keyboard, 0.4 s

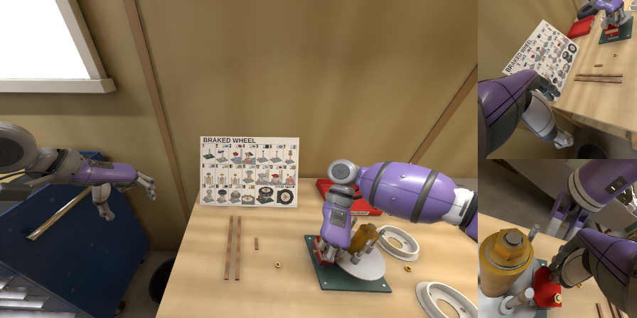R 255 459 237, 1 100 0, -42 1 -91, 4, tips 16 38 124, 24 53 125, 6 60 126, -10 40 63. L -263 306 268, 0 100 0, -72 0 -69, 75, tips 15 -2 125, 24 -92 126, 7 -92 126, -10 -40 66. Base. Head 1 33. Camera 1373, 0 54 84, 100 0 0

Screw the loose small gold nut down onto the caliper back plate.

R> d1 s1 e46 x4 thumb 0 5 -2 index -1 -1 -1 middle 0 -2 -2 ring 0 1 -4 L> x1
